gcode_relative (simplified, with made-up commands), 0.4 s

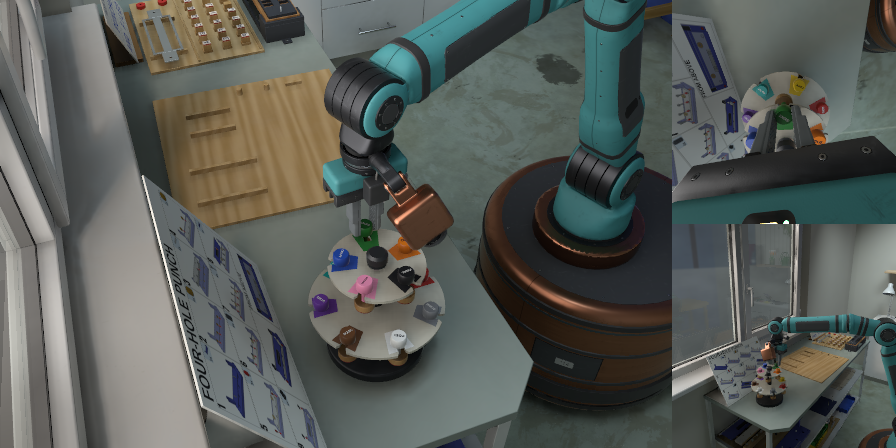R 762 266 211, 0 0 -100, -100 -8 0, 22. Camera 1050 970 956, -23 -67 -70, -94 35 -2

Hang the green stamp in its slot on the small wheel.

G91 G1 X0.0 Y4.0 Z-2.7 A0.0 B0.0 C0.0 S0.0
